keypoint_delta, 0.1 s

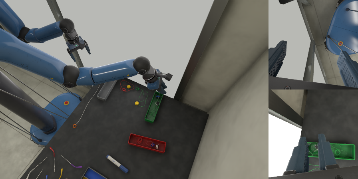R 145 734 442, 53 85 -2, -18 9 -98, 21. L -346 801 742, 7 100 -2, -84 5 -55, 94. Camera 1750, -1 86 52, 100 1 0

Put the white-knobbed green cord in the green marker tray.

R506545521507492501513493518 L500500500
